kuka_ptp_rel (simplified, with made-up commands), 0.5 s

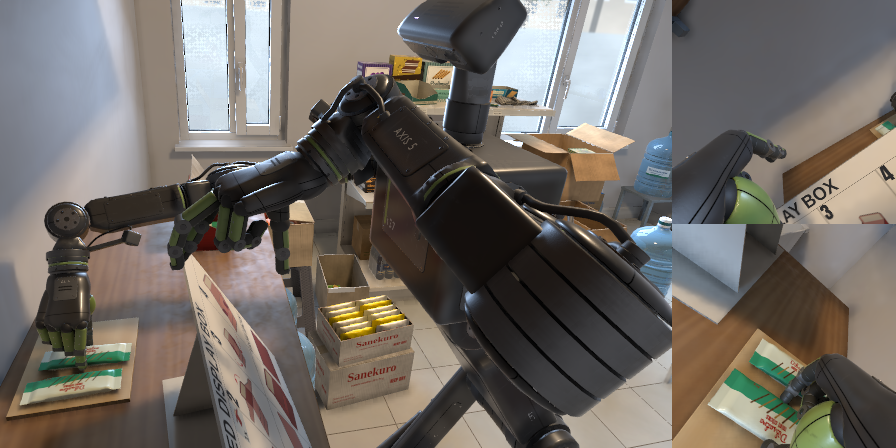R joints 71 13 -59 31 94 -79 -79, 617 -112 25, -1 0 -100, 2 100 0, 26, tips 15 18 124, 15 74 125, 6 43 70, -10 40 62, -21 39 56. L joints 117 51 -78 138 74 -99 86, 392 159 331, 25 2 -97, -97 -5 -25, 96, tips 16 12 123, 23 -101 126, 6 -106 126, -10 -40 66, -21 -39 59. Torso joints 440. Base. Camera 442 634 597, -30 -86 -42, -95 30 7

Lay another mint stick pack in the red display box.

R: PTP_REL {A1 0.00, A2 -0.17, A3 0.00, A4 0.23, A5 -0.12, A6 0.10, A7 0.38}
R: GRIP(10.9)
R: SET_middle({middle_x 0.0, middle_y 0.1, middle_z -4.6})
R: SET_ring({ring_x 0.2, ring_y 0.9, ring_z -4.3})
R: SET_little({little_x -0.8, little_y 0.6, little_z -2.5})
